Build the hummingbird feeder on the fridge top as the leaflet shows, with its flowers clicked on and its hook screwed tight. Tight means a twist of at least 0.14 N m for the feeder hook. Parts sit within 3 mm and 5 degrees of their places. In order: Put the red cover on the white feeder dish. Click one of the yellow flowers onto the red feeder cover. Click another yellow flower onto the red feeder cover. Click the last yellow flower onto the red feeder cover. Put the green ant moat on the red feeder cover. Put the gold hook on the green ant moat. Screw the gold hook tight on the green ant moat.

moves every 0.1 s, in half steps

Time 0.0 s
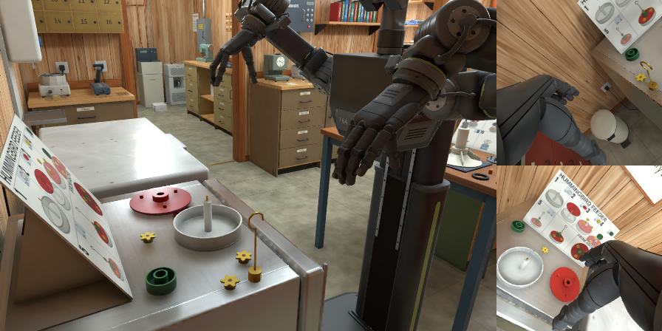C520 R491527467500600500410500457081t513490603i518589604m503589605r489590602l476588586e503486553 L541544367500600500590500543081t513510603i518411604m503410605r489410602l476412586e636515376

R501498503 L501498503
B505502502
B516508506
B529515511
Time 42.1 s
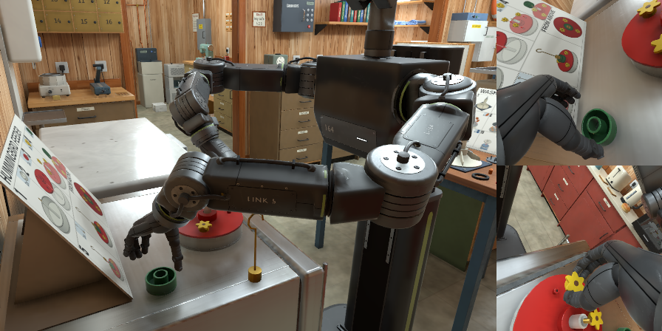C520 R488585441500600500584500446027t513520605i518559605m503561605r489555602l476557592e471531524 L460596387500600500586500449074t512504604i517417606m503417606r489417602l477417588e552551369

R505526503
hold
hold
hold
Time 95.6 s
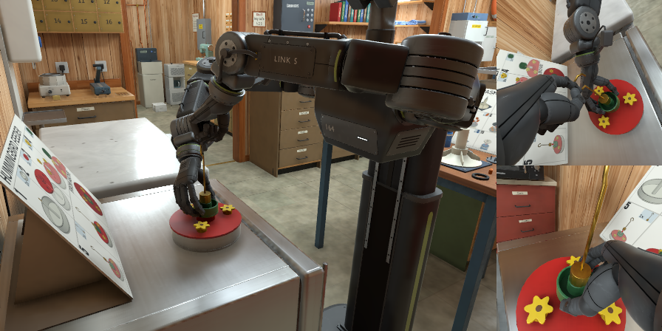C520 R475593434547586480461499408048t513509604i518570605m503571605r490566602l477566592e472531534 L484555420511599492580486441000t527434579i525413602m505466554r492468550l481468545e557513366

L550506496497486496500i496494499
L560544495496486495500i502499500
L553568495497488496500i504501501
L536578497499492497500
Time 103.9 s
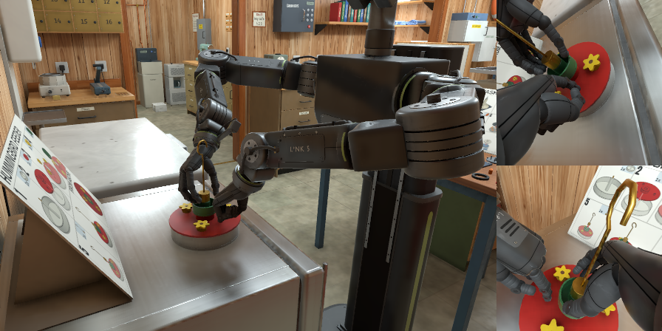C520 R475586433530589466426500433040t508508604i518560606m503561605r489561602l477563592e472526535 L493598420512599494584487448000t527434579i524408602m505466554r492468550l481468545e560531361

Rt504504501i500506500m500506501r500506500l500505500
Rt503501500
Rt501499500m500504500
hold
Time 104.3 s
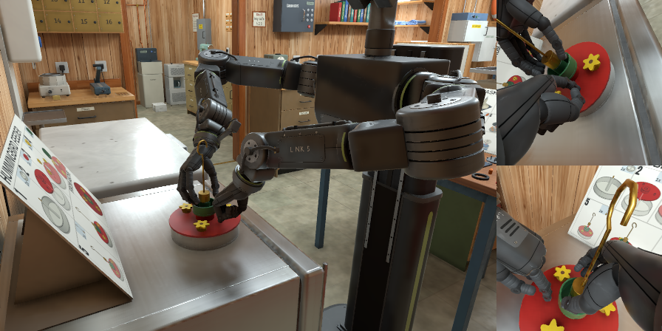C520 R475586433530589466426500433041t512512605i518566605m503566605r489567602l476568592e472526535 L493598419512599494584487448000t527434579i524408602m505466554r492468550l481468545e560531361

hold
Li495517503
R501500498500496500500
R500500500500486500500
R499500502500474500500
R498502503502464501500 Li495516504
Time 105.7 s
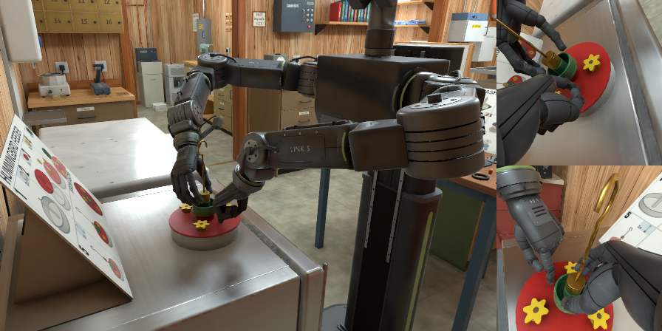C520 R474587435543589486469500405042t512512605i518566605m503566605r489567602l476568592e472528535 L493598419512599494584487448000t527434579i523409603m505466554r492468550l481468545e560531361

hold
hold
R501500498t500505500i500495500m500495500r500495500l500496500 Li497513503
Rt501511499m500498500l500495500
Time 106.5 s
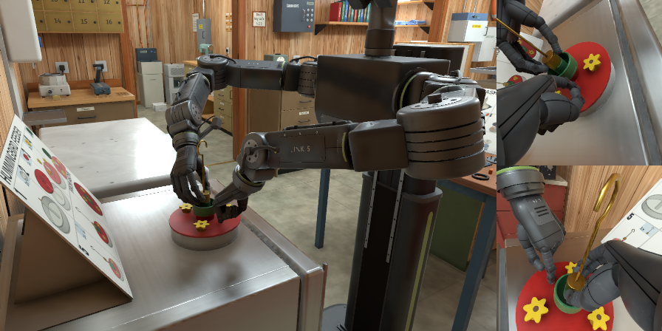C520 R474587435543589487470500404022t513523603i518557604m503560605r489559602l476561592e472529535 L493598419512599494585487448000t527434579i524409602m505466554r492468550l481468545e560531361

Rt500496501i500497501m500495500r500495500l501496500
Rt500503499i500499500m500499500r500496500l500496500
Rt502520494i499491497m500497499
Rt504533486i499484494m500494497 Li497512503
Rt504533484i499483494m500493497
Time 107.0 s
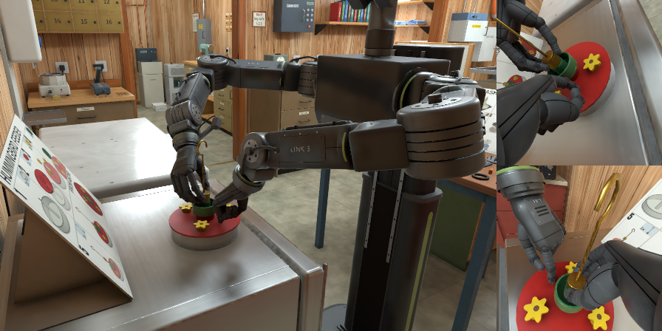C520 R474587436543589487470500404018t513525603i517556605m503557604r489555602l476557592e472529535 L493598419512599494585487448000t527434579i524409602m505466554r492468550l481468545e560531361

Rt504532484i499481493m501491497r500499500l500499500 Li497511503
Rt505532484i500479492r500497500l500497500 Li498511503
Rm501490497
Rt505532483
Li498510503
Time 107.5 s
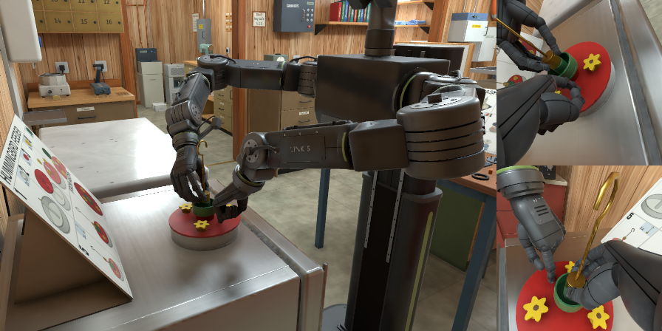C520 R474587436543589487470500405017t513526603i521556605m504556605r489552602l476554592e472529535 L493598419512599493585487448000t527434579i524409602m505466554r492468550l481468545e560531361

hold
hold
R502500497500506500500
R501500498500512500500 Li498510503
R501500498500518500500 Li498509503
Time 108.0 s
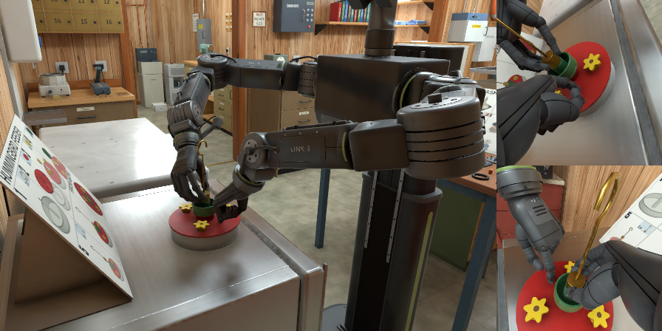C520 R474587436543589486468500405017t513526603i521556605m504556605r489552602l476554592e472528535 L493598419512599493585487448000t527434579i524409602m505466554r492468550l481468545e560531361

R501500498500522500500
R504500497500522500500
R501500498500522500500e503464495
R501500498500522500500
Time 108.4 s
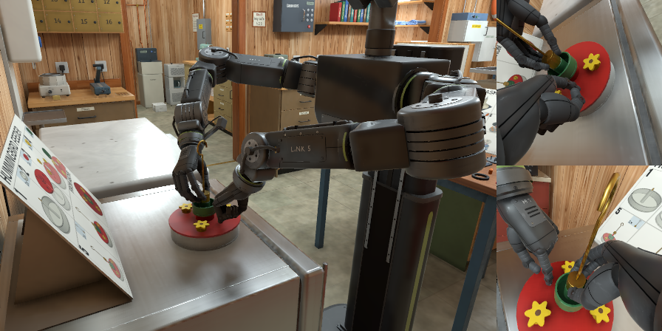C520 R474587436540589480456500410017t511527603i521555605m504557605r489552602l476554592e473524535 L494598419512599493585487449000t527434579i524408602m505466554r492468550l481468545e560531361

R501500498500522500500t508532483m500489495e503476499 Li498509502
R501500498500522500500
R501500498500524500500i495479491
R501500498500524500500
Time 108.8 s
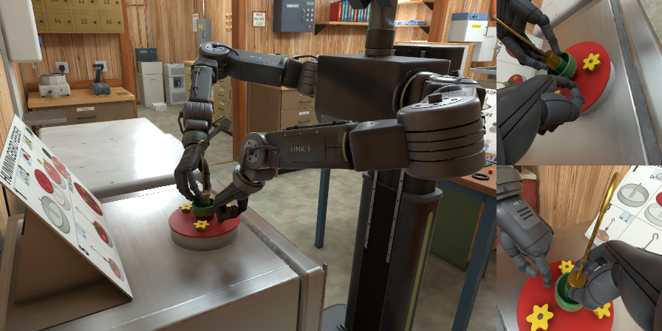C520 R475587436538589476446500416017t509527603i518556605m504557605r489552602l476554592e473521535 L493598419512599493585487449000t527434579i524408602m505466554r492468550l481468545e560531361

R501500498500522500500t511531483i497478491
R498500499500516500500
hold
hold
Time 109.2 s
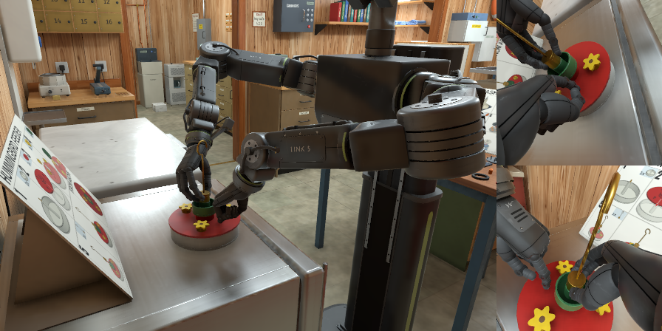C520 R474587436536589473440501420016t509528602i520556605m504558605r489552602l476554592e473521536 L493598419512599493585487449000t527434579i524408602m505466554r492468550l481468545e560531361

Li498510503
Rt513531484m500488495
hold
Rt511524489i497482493m500491496
Rt504509498i498494499m500497499
Rt500499500i500501500m500501500r500501500l500501500 Li499510504
Rt500499500i500501500m500501500r500502500l500502500
Rt501501500r500501500l500501500
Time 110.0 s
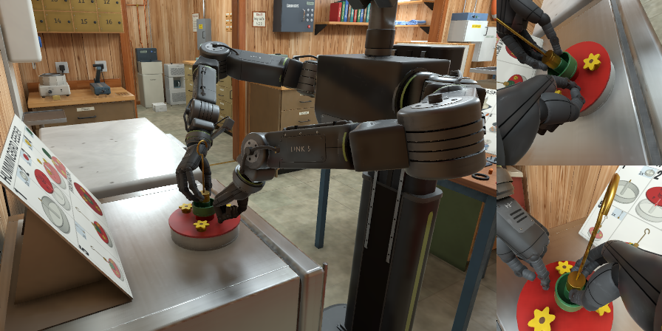C520 R474587436536589473439501421021t508525603i520558606m504559605r489553602l476555592e473521536 L493598419512599493585487449000t527434579i524408603m505466554r492468550l481468545e560531361

Rt501501500r500501500l500501500 Li498509503
Rt501498500i501504500m500504500r500504500l500504500 Li498510503
Rt503490500i499508500m500507500r500511500l500510500
Rt504488501i498506500m500505500l500510500
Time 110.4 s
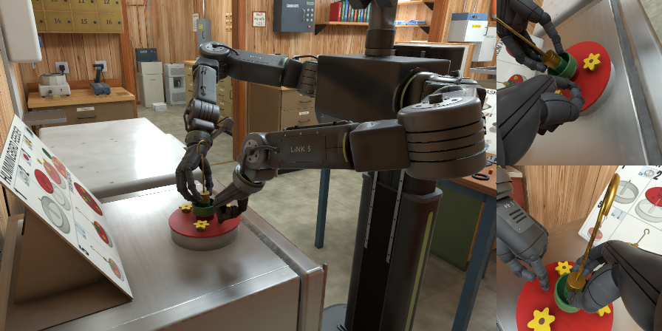C520 R474587436536589473439500421032t510519603i520563606m504564605r489560602l476562592e473521536 L493598419512599494585487449000t527434579i524408603m505466554r492468550l481468545e561531361

Rt504492501i498502500m500502500
Rt502496501i498501500m500501500r500504500l501504499 Li498510502
Rt501494501i499506500m500506501r500508500l501505500 L504506497
R499496502t500498500i499503500m499502500r500503500l500503500 L504496497i498509502
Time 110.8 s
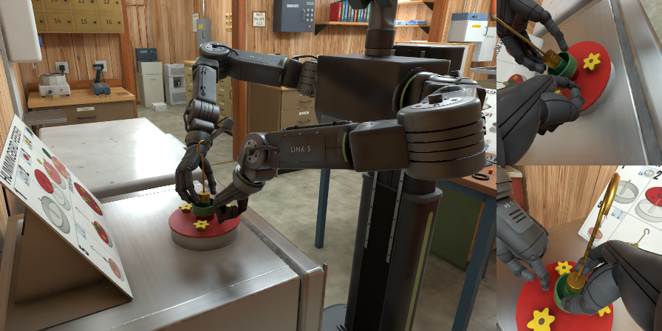C520 R474587436536589473439500421042t513512605i518566606m504566605r489567602l477568592e473521536 L493598419512599493585487449000t527434579i524408602m505466554r492468550l481468545e560531361

R493478508t500496500i500505500m499505500r500505500l500503500 L504486497
R484456521t500498500i500502500m500502500r500502500l500502500 L506474497
R475440548t500493500i500507500m500507500r500507500l501505500 L511458492
R471438577t500498500i500502500m500502500r500502500l500503500 L521442487i501495499e520462493
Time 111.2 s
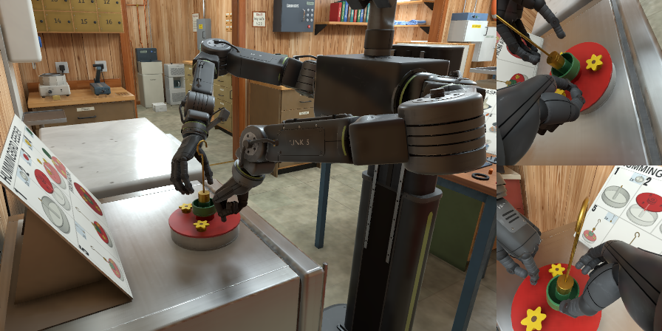C520 R471580440536589473439500421054t512506605i518573606m503572605r489573602l477574592e475518540 L494594418514599492585484449000t527434579i523417604m505466554r492468550l481468545e561529361

R473448602t500494500i500506500m500506500r500506500l500506498 L537430470i501492498e548460479
R474460612t500497500i500503500m500503500r500503500l500503499 L552422456i501492498
R479472603500500500500t500492500i500508500m500508500r500508500l500507497 L562416446
R486480584t500488499i500511499m500512500r500510500l500509496 L566418443
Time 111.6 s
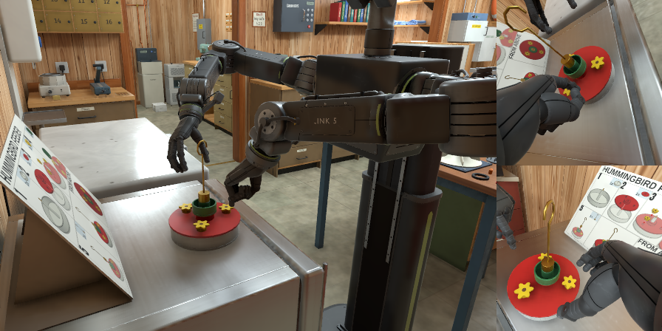C520 R467574454535589472438500421063t512502605i518578606m503577605r489578602l477578590e481519557 L500583412514599491585483449000t527434579i524408602m505466554r492468550l481468545e570523357

R493488553t500488499m500513500r500512500l499510495 L558428450
R498494529i500507499 L547442460
L531462474
Rt500499500
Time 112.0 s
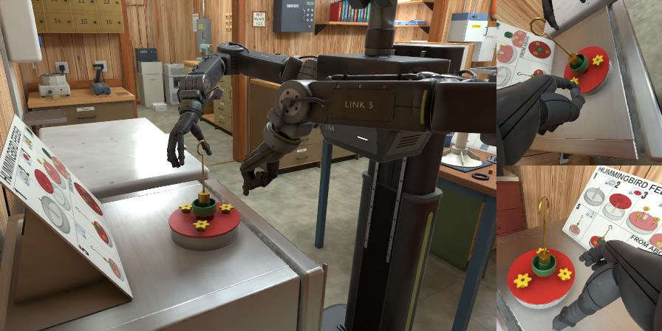C520 R466573461535589472438500421081t512490603i518589604m503590605r489590602l476588586e485521563 L508573405514599491585483449000t527434579i524408602m505466554r492468550l481468545e582520354

hold
hold
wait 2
Lt500502502
Lt499514514i498501501m500502511r500502504l500501501
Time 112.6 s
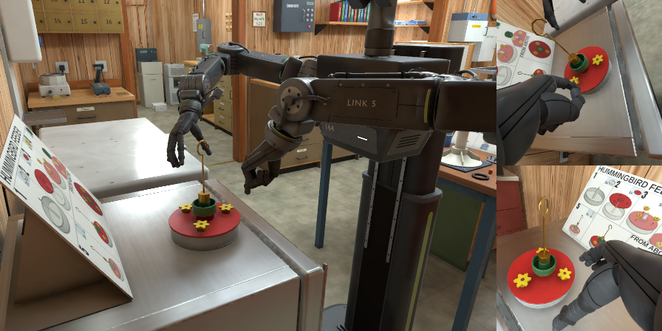C520 R466573461535589473438500421081t512490603i518589604m503590605r489590602l476588585e485521563 L509572405515599491584483449000t527434579i524408602m505466554r492468550l481468545e583520353

Lt495537525i496502502m500492534r499502521l501504513
Lt490557524i495503502m499465548r498477548l500495535
Lt488559511i496503501m499445538r498446547l495465543
Lt490543500m499453517r499446528l495444527
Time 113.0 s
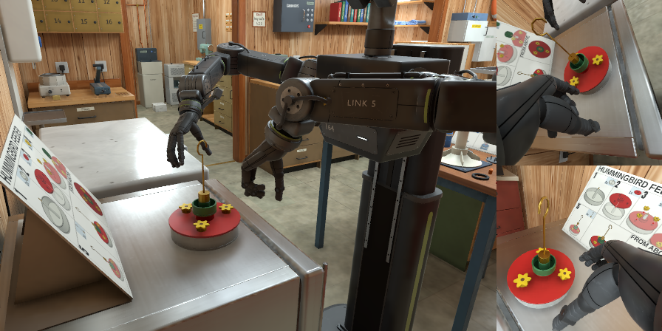C520 R466573461535589473438500421081t512490603i518589604m503590605r489590602l476588585e485521563 L509572405515599491584483449051t519488608i519410604m504437604r490449598l481463582e583520353

Lt494523496r499465505l496451505
Lm500491499r500485498l498477496
Lr500492499l499490496
hold
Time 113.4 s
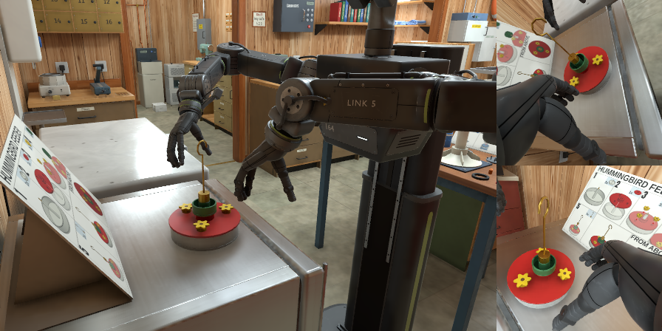C520 R466573461535589473438500421081t512490603i518589604m503590605r489590602l476588585e485521563 L509572405515599491584483449081t513510603i518411604m503411606r490412602l477415587e582520353

hold
Ll500498499
hold
hold
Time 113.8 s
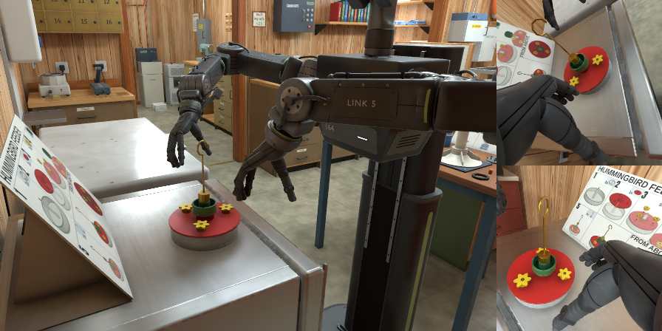C520 R466573461535589473438500421081t512490603i518589604m503590605r489590602l476588585e485521563 L509572405515599491584483449081t513510603i518411604m503411605r490410602l476413586e583520353

hold
hold
hold
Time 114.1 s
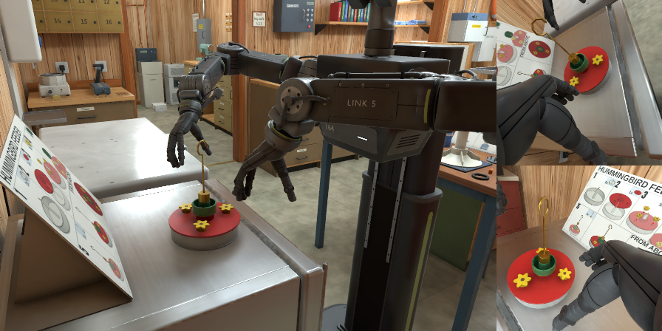C520 R466573461535589473438500421081t512490603i518589604m503590605r489590602l476588585e485521563 L509573405515599491584483449081t513510603i518411604m503411605r490410602l476412586e583520353

hold
hold
hold
hold
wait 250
done
